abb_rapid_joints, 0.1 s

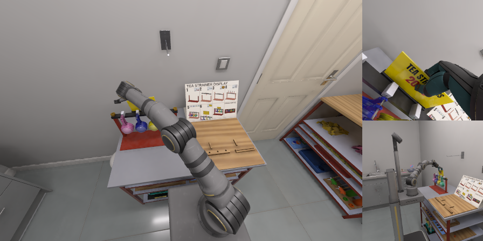R joints -34 48 5 45 -42 59 52, 614 301 1095, 13 -12 -99, 99 -6 13, 0, tips 13 32 104, 20 42 105, 5 43 105. Torso joints 581. Base. Head -8 47. Camera 19 149 1553, 67 -10 -73, -14 -99 0
MoveAbsJ [-34.2,48.2,5.4,45.3,-42.0,59.3,51.6], vmax, fine, tool0;
g_MoveTo 0.0;
Set_thumb [13.2,31.9,103.8];
Set_index [19.7,42.3,105.1];
Set_middle [4.9,43.5,105.1];
Set_torso [581.4];
Set_base [0.0,0.0,0.0];
Set_head [-8.0,47.1];

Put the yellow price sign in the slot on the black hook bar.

MoveAbsJ [-32.2,44.7,5.9,52.2,-40.8,53.9,54.5], vmax, fine, tool0;
Set_thumb [16.0,44.0,99.6];
Set_index [17.7,35.1,102.1];
Set_middle [4.4,38.5,102.6];
Set_base [0.0,-0.2,0.0];
